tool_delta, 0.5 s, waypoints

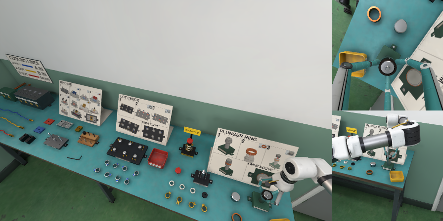R 516 899 308, 0 100 0, 32 0 95, 45, tips 0 -29 199, 25 14 200, -25 14 199. Base. Camera 1012, 0 69 72, 100 1 0

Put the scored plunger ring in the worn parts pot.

R499499481500500500484t500514496i483490494m515491496 B500500500
